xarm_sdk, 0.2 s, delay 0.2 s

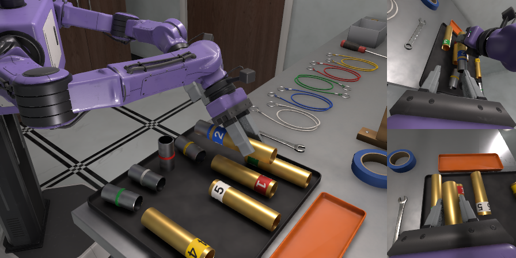R 576 -490 88, 38 -59 -71, -74 -66 15, 38. L 507 -304 113, 24 -83 -50, -65 -52 56, 52. Camera 322 -1074 553, 17 81 -56, 98 -21 0
right.set_servo_cartesian([575.5, -490.2, 88.0, 168.1, -43.1, -39.9])
right.set_gripper_position(340)
left.set_servo_cartesian([507.2, -303.9, 113.2, 131.7, -41.6, -14.5])
left.set_gripper_position(467)

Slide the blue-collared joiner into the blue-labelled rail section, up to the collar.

right.set_servo_cartesian([516.1, -588.4, 83.2, 174.7, -43.8, -46.3])
right.set_gripper_position(249)
left.set_servo_cartesian([486.3, -256.9, 114.8, 151.3, -49.5, -42.0])
